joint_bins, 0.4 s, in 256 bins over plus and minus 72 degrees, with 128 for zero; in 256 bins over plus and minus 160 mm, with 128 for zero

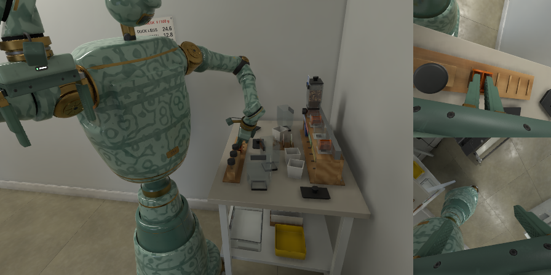R joints -36 99 84 132 -119 156 173, 250 -341 456, 0 0 -100, 0 -100 0, 110. L joints 38 75 -76 122 105 -102 -74, 195 363 56, -44 7 -89, -38 89 26, 9. Torso joints 388. Base. Camera 730 -490 610, -58 68 -45, 79 61 -10

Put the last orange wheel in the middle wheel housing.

128 128 128 128 128 128 128 255 128 128 128 128 128 128 128 1 128 128 128 128
